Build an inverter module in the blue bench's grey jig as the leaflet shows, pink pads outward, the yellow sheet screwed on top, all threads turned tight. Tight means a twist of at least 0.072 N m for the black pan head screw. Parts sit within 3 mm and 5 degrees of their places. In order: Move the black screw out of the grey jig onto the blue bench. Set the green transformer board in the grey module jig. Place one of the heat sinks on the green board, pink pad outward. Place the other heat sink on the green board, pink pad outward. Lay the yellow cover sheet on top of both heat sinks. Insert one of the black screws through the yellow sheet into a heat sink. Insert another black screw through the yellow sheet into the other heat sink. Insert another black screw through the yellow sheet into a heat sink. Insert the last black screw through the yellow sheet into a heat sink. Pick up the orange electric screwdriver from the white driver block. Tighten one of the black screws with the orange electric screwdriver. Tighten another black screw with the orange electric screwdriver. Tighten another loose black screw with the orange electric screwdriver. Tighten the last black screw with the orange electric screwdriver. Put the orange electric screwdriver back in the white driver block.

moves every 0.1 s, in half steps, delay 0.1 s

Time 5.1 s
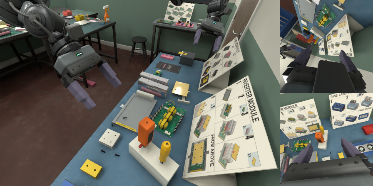C540 R481560320564568464453498412094e399520409 L582563416473566430596524486094e563521527

hold
B498497500
B493490500
B486479500
B479469500
B473461500
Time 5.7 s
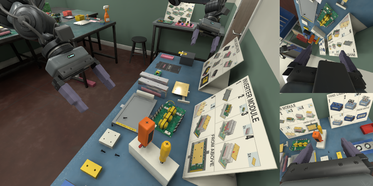C540 R475560317564568464453498412094e395520406 L576563413473566430596524486094e559521525

B469455500
B466451500
B465448500
B465448501
B466450501
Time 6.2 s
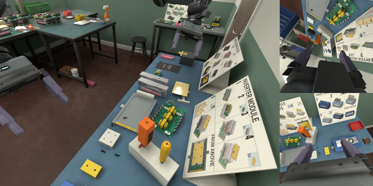C540 R448560300564568464453498412094e369520390 L549563396473566430596524486094e533521509

B469455500
B473461500
B478469500
B485478500
B492488500
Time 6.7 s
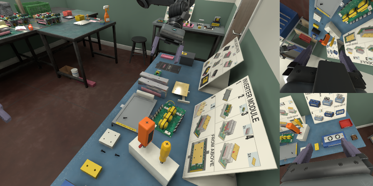C540 R425560286564568464453498412094e345520375 L526563382473566430596524486094e509521494

hold
hold
hold
hold
hold
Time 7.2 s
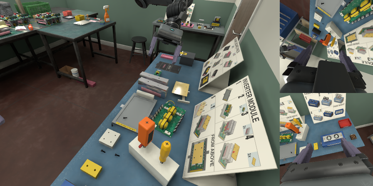C540 R424560285564568464453498412094e342520373 L525563381473566430596524486094e506521492

R500502500 L500502500
R500510500e500510500 L500510500e500510500
R500524500e500524500 L500524500e500524500
R500536500e500536500 L500536500e500536500
R500544500e502542502 L500544500e498542500
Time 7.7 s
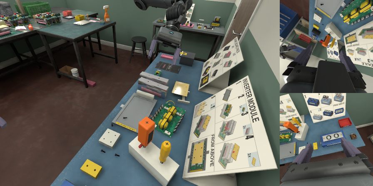C540 R424564285564568464453498412094e342522373 L525567381473566430596524486094e506524492

R500550500e504544503 L500550500e498544500
R500548500e502542502 L500548500e498542500
R500540500e500540500 L500540500e500540500
R500538500e500540500 L500538500e500540502
R500540500e500540500 L500538500e500540502
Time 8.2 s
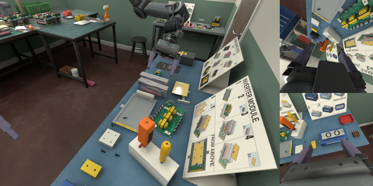C540 R424577285564568464453498412094e342534373 L525579381473566430596524486094e505535492

R500540500e500540500 L500540500e500540500
R500540500e500540500 L500540500e500540500
R500538500e500540500 L500540500e500540500
R500540500e500540500 L500540500e500540500
R500540500e500540500 L500540500e500540500
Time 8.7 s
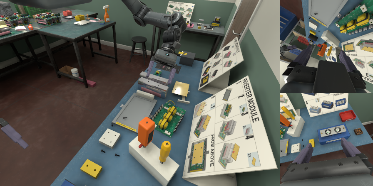C540 R424588285564568464453498412094e343545373 L525590381473566430596524486094e505547492

R500540500e500540500 L500540500e500540500
R500538500e500540500 L500540500e500540500
R500536500e498538498 L500536500e502540502
R500526500e495536495 L500526500e504536503
R500514500e497522496 L500512500e502522500
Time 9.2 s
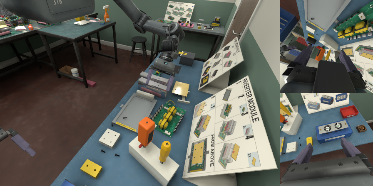C540 R424598285564568464453498412094e342556373 L525601381473566430596524486094e505558492

R500504500
hold
hold
hold
R502498502
R510490513500498500500
